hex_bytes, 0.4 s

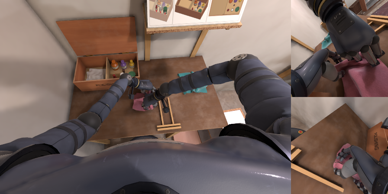R 35 754 265, 15 99 2, -98 15 -10, 30, tips 15 25 124, 24 69 125, 6 69 125, -10 40 66, -22 39 60. L 24 753 367, 16 99 1, -98 16 -11, 26, tips 15 -26 124, 24 -68 125, 7 -67 125, -10 -40 66, -22 -39 60. Base. Head -6 66. Camera 782, 0 91 41, 100 0 0

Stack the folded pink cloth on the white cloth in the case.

7FB8127F4800800800AF680080080080080080080080080080080080080080080080780E7FF800800800BA2800800800800800800800800800800800800800800800800800800800800
